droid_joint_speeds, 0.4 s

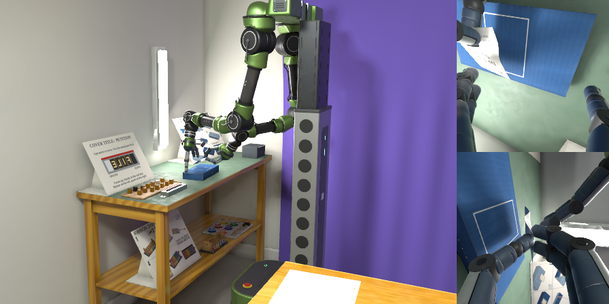R joints -43 -16 98 -22 -60 46, 462 -28 102, 94 6 -34, 34 3 94, 0, tips 0 -6 144, 12 6 146, -12 5 146. L joints -21 11 83 -19 -100 -62, 516 49 86, 10 -33 -94, -12 93 -34, 126, tips 0 75 146, 12 -74 147, -12 -74 147. Torso joints 718. Base. Camera -692 2249 618, 40 -90 -19, -91 -41 1

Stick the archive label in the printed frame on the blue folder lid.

[0.01, 0.03, -0.08, -0.01, 0.05, 0.01, 1.00, 0.000, 0.000, 0.000, 0.000, 0.000, 0.000, 0.000, 0.000, 0.000, -0.13, 0.11, -0.20, -0.10, -0.04, 0.10, 0.00, 0.000, 0.000, 0.000, 0.000, 0.000, 0.000, 0.000, 0.000, 0.000, 0.000, 0.000, 0.000, 0.000]
